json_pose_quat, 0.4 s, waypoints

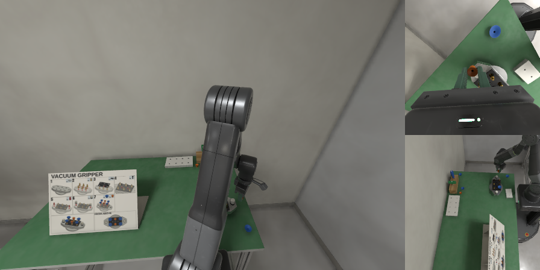R 369 -251 967, 1 0 -100, -77 64 -1, 23. Base. Camera -79 -9 1601, 87 -7 -49, -8 -100 0
{"arm": {"position": [0.369, -0.251, 0.967], "rotation": [0.002, -0.425, 0.905, -0.002], "gripper": 0.023}, "base": [0.000, 0.000, 0.000]}

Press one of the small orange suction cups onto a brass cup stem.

{"arm": {"position": [0.361, -0.161, 0.977], "rotation": [-0.001, -0.425, 0.905, 0.002], "gripper": 0.000}}
